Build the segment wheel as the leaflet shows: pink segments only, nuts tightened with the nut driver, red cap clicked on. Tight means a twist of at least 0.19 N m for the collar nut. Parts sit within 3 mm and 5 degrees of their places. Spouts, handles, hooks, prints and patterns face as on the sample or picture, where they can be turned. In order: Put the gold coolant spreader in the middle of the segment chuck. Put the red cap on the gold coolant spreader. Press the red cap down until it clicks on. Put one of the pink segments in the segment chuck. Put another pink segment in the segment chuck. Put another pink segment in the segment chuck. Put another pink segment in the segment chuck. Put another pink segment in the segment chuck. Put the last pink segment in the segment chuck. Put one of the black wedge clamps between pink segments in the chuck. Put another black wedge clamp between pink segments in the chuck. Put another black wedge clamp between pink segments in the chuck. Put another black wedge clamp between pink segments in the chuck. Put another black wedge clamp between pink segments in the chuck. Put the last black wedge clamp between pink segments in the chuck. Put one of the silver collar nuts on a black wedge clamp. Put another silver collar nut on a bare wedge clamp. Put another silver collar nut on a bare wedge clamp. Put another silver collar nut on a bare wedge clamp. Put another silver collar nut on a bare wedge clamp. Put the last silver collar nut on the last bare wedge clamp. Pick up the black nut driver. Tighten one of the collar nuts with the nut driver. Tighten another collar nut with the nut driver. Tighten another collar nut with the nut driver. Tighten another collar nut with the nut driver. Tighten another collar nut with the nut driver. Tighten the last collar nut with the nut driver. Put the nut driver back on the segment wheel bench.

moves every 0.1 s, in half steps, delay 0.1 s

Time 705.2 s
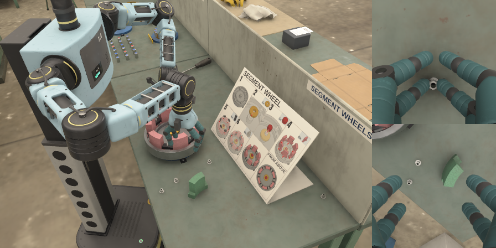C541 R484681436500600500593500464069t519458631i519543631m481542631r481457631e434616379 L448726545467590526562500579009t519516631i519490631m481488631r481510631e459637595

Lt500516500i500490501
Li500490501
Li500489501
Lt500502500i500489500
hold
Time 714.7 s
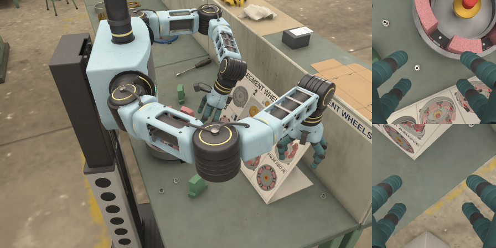C541 R566670405499600500591501460069t519458631i519543631m481542631r481457631e504614360 L502685469458591501503500600056t519536631i519464631m481464631r481536631e509625543

R492496504
L495498502
hold
hold
hold
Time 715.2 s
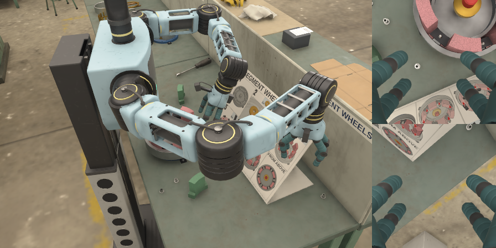C541 R567669406500600500592500460069t519458631i519543631m481542631r481457631e506614360 L502684469458591501502500600056t519536631i519464631m481464631r481536631e510625543

hold
hold
L491520495500502500500
L491544484500504500500
L487574470500508500500
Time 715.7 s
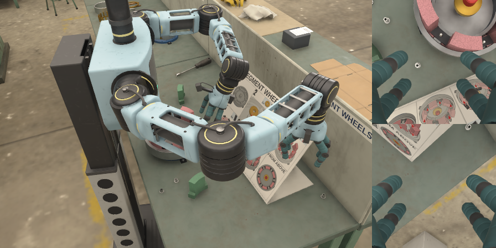C541 R567670406499600500592500460069t519458631i519543631m481542631r481457631e506614360 L503685469458591501502500600056t519536631i519464631m481464631r481536631e510626542

L485592463500510500500
L482598460498512499500
L482596462498512499500
L483582469499510497500e498538453
L486566474e497530461
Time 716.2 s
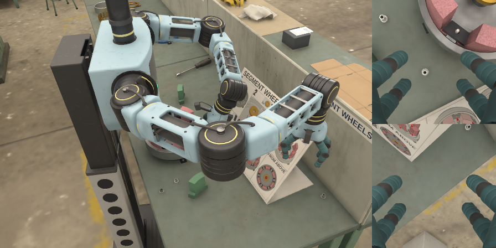C541 R568670406499600500592501460069t519458631i519543631m481542631r481457631e506614360 L501702462457590504509500600056t519536631i519464631m481464631r481536631e510635533

L491544484499504497500e498516476
hold
hold
hold
hold
